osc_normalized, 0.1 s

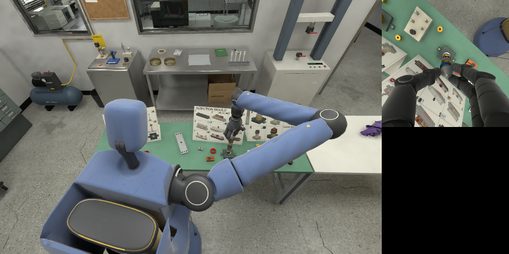R 637 -355 1017, 1 -1 -100, -74 68 -1, 18, tips 0 -21 176, 15 21 178, -15 18 178. Base. Camera -201 -302 2012, 64 19 -74, 25 -97 -3

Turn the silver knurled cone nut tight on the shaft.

[0.000, -0.006, -0.001, 0.005, -0.001, -0.289, 0.97, 0.000, 0.000, 0.000, 0.000, 0.000, 0.000, 0.000, 0.000, 0.000, 0.000, 0.000, 0.000]
